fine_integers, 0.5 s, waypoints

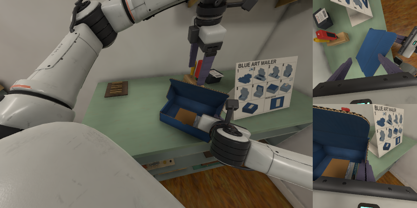R 531 33 107, 84 13 -52, 15 -99 0, 2. L 535 176 273, 24 4 -97, -71 -68 -20, 103. Base. Head 39 42. Camera 134 53 460, 57 46 -68, 63 -78 0
53117,3280,10731,-26660,-2049,-15004,196,53529,17609,27342,-27492,11946,-3073,10330,0,0,0,6822,7415

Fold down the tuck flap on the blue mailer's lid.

53149,3230,10586,-26698,-1985,-14854,22,50728,17164,22945,-27710,12133,-2521,10354,-1,2,2,6816,7415
